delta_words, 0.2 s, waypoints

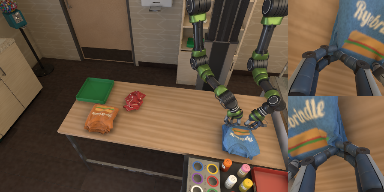R 513 1101 736, 2 100 -6, -88 5 48, 0, tips 0 -5 141, 12 6 143, -12 6 144. L 631 1101 711, -5 100 -5, -100 -5 -6, 0, tips 0 3 141, 12 -6 144, -12 0 142. Base. Camera 1190, -4 73 68, 100 6 0

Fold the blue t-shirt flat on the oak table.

R right 2 down 7 away 6 tipaway 1t500520488i500484492m500483491 L right 2 down 7 away 6 tipaway 1t500481488i500518491m500512493 B500500500
